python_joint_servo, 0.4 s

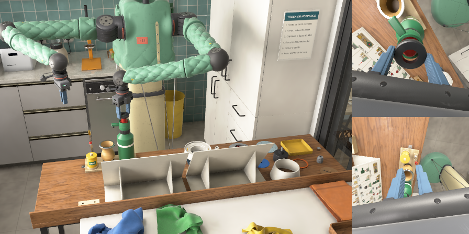R joints 59 94 -64 132 87 -85 108, 498 -514 1233, 0 0 -100, -94 -34 0, 22. L joints 87 6 -104 114 81 -78 -31, 498 -216 1120, -1 0 -100, -64 77 0, 58. Torso joints 931. Base. Camera 2303 -352 2081, -85 20 -48, 23 97 1
right.servo_j([1.026, 1.639, -1.121, 2.298, 1.526, -1.476, 1.890])
right.gripper.move(0.022)
left.servo_j([1.516, 0.109, -1.817, 1.982, 1.413, -1.354, -0.546])
left.gripper.move(0.058)
torso.move(0.931)
base.move(0.000, 0.000, 0.000)

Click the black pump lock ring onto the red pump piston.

right.servo_j([1.025, 1.641, -1.122, 2.297, 1.526, -1.474, 1.887])
left.servo_j([1.511, 0.106, -1.821, 1.979, 1.406, -1.351, -0.545])
left.gripper.move(0.047)
